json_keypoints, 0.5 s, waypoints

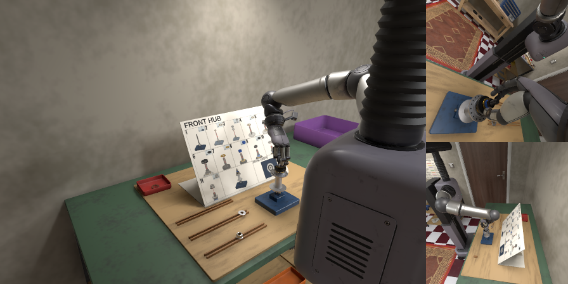R 395 -359 170, 0 0 -100, -78 63 1, 25, tips 13 20 104, 20 58 105, 5 58 105, -8 34 55. Base. Camera -14 341 549, 67 -65 -37, -70 -72 -1
{"arm": {"points": [395.5, -359.2, 289.7, 412.6, -372.9, 169.6, 377.6, -344.4, 169.8], "thumb": [12.6, 20.4, 104.3], "index": [20.4, 58.5, 105.2], "middle": [5.3, 57.8, 105.3], "ring": [-8.2, 33.8, 55.2]}, "base": [0.0, 0.0, 0.000]}

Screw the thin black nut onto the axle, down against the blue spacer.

{"arm": {"points": [396.1, -359.4, 290.6, 409.2, -370.1, 170.5, 381.2, -348.4, 170.7], "thumb": [12.6, 25.4, 104.3], "index": [19.4, 53.5, 105.2], "middle": [5.2, 52.8, 105.3], "ring": [-8.2, 33.8, 54.6]}, "base": [-0.1, -0.2, 0.000]}
